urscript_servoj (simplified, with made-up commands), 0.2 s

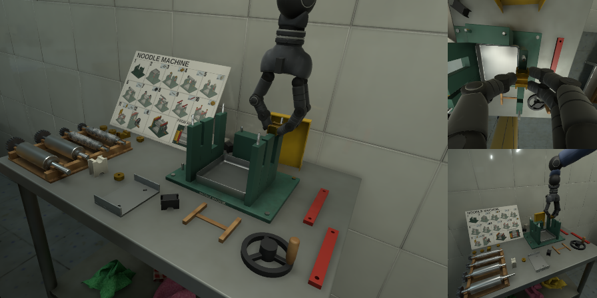R joints 95 67 -120 95 -66 -1 -124, 682 -608 985, -1 -1 -100, -48 -88 1, 18, tips 0 -22 176, 15 19 177, -15 19 178. Torso joints 917. Camera 60 -482 1193, 91 -1 -42, 3 -100 8
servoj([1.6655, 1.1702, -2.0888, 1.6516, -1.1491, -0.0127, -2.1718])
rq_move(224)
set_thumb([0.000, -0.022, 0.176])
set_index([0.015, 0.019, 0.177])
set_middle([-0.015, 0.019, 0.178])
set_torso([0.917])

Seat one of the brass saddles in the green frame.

servoj([1.6572, 1.1680, -2.0893, 1.6466, -1.1406, -0.0147, -2.1734])
rq_move(249)
set_thumb([0.000, -0.006, 0.169])
set_index([0.015, 0.007, 0.173])
set_middle([-0.015, 0.006, 0.173])
